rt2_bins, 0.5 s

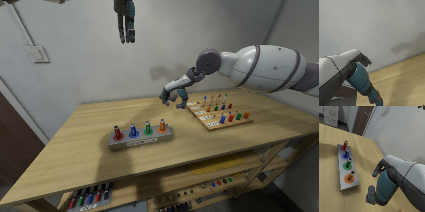R 649 -291 979, -1 1 -100, 81 59 0, 20, tips 24 30 133, 26 86 136, 9 54 93. L 818 -144 1276, 0 0 -100, -100 0 0, 119, tips 22 14 152, 30 -130 154, 6 -130 154. Base. Camera 257 -37 1262, 78 -36 -52, -41 -91 0

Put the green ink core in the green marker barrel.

0 138 32 129 128 128 128 213 128 128 128 128 128 128 128 128 128 128 128 128 128 128 128 0 128 128 128 128 128 128 128 128 128 128 128 128
